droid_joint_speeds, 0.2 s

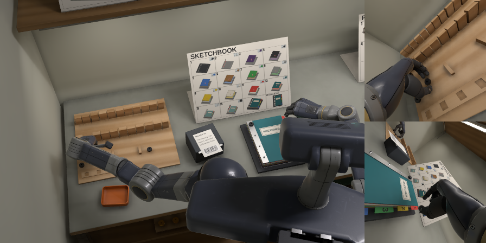R joints 2 49 -19 42 78 -61 -99, 659 27 97, 38 41 -83, 4 89 45, 9, tips 15 30 124, 15 64 126, 6 44 74, -10 40 66, -21 39 60. L joints 72 62 -3 19 35 -60 -63, 368 763 24, 0 0 -100, -94 -35 0, 29, tips 15 -25 124, 24 -69 125, 6 -69 125, -10 -40 66, -21 -39 60. Torso joints 602. Base. Camera -494 141 1422, 61 18 -77, 23 -97 -4

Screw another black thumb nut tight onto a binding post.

[0.00, 0.00, 0.00, 0.00, 0.00, 0.00, 0.00, 0.91, 0.000, 0.000, 0.000, 0.000, 0.000, 0.000, 0.000, 0.000, 0.000, 0.000, 0.000, 0.000, 0.000, 0.000, 0.000, 0.00, 0.00, 0.00, 0.00, 0.00, 0.00, 0.00, 0.71, -0.003, -0.011, 0.000, 0.000, 0.005, -0.004, -0.001, 0.009, 0.003, 0.000, 0.000, 0.000, 0.000, 0.000, 0.000, 0.000, 0.000, 0.000, 0.00]
